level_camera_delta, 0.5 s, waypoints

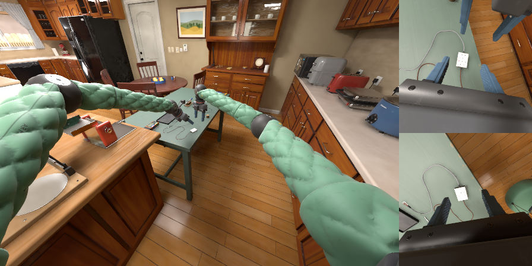R 0 506 904, -4 100 -4, 69 0 -73, 66. L -78 507 861, 49 75 44, 67 0 -75, 66. Camera 1423, 0 58 81, 100 0 0

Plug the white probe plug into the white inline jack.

R499498498 L499499499
